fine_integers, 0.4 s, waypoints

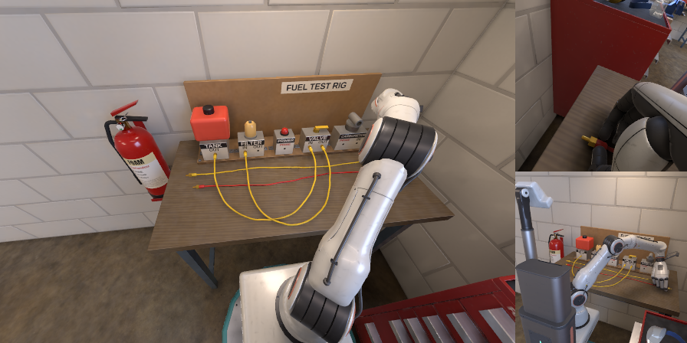R 446 -500 858, 7 -31 -95, -100 4 -9, 2, tips 24 49 154, 25 83 156, 9 62 105, -14 57 94, -30 55 85. Base. Camera 20 144 1408, 67 -9 -73, -14 -99 0
44610,-50019,85843,20346,-21379,4087,230,2424,4884,15446,2545,8331,15625,885,6156,10526,-1383,5700,9409,-3009,5525,8454,0,0,0

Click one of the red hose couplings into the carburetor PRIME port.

44636,-49993,85741,20363,-21380,4096,0,2517,5455,15218,2671,7603,15389,916,6192,10522,-1387,5702,9314,-2958,5534,8409,17,-2,1
